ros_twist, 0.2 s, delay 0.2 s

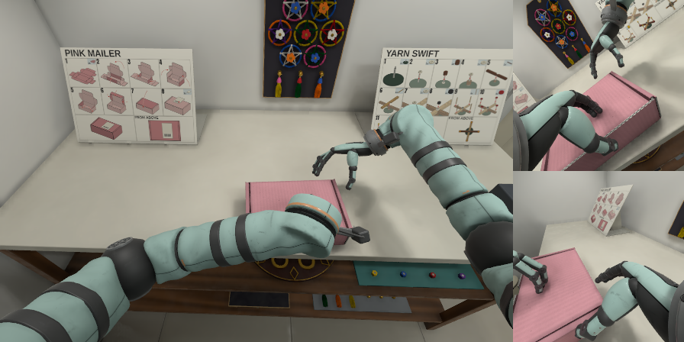R 584 -188 874, -55 41 -73, 70 70 -14, 77, tips 8 -7 102, 17 75 107, 3 90 105. L 461 -118 860, 5 -20 -98, -100 -4 -4, 50, tips 12 -8 105, 18 -70 105, 4 -73 104. Base. Head 0 35. Camera 177 -1 1317, 70 0 -72, 0 -100 0

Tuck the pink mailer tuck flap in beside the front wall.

right_twist: {linear: {x: -0.015, y: -0.053, z: 0.049}, angular: {x: -0.14, y: -0.60, z: 0.19}}
right_gripper: {position: 0.081}
right_thumb: {thumb_x: 0.000, thumb_y: 0.000, thumb_z: 0.000}
right_index: {index_x: 0.000, index_y: 0.000, index_z: 0.000}
right_middle: {middle_x: 0.000, middle_y: 0.000, middle_z: 0.000}
left_twist: {linear: {x: -0.016, y: 0.048, z: 0.016}, angular: {x: 0.02, y: -0.58, z: -0.01}}
left_gripper: {position: 0.049}
left_thumb: {thumb_x: 0.000, thumb_y: 0.000, thumb_z: 0.000}
left_index: {index_x: 0.000, index_y: 0.000, index_z: 0.000}
left_middle: {middle_x: 0.001, middle_y: -0.005, middle_z: -0.001}
cmd_vel: {linear: {x: 0.000, y: 0.000}, angular: {z: 0.00}}
head: {pan: 0.00, tilt: 0.00}
